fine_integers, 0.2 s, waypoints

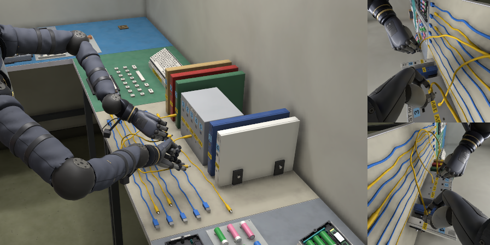R 600 -211 99, 79 -15 -59, 20 98 2, 0, tips 15 36 125, 16 58 127, 7 44 67, -10 42 59, -22 41 54. L 609 -28 99, 80 15 -59, -20 98 -3, 0, tips 16 -36 124, 16 -56 126, 7 -44 63, -10 -43 56, -22 -42 51. Base. Camera 167 -1375 983, 31 81 -50, 94 -35 1
59978,-21140,9890,2345,21954,-846,0,1464,3642,12511,1562,5766,12683,658,4402,6682,-1022,4207,5915,-2181,4063,5364,60896,-2790,9889,-2370,21878,856,0,1584,-3567,12405,1611,-5641,12601,667,-4447,6343,-978,-4294,5633,-2219,-4179,5115,0,0,0

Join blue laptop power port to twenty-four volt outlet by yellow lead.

61634,-20609,8567,957,22263,-286,0,1605,4520,12224,1763,4767,12379,657,4402,6694,-1028,4108,6001,-2150,4064,5375,63514,-6182,8580,-905,22213,334,44,1719,-4625,12074,1740,-4558,12284,666,-4539,6267,-982,-4335,5559,-2167,-4113,5239,44,0,-4
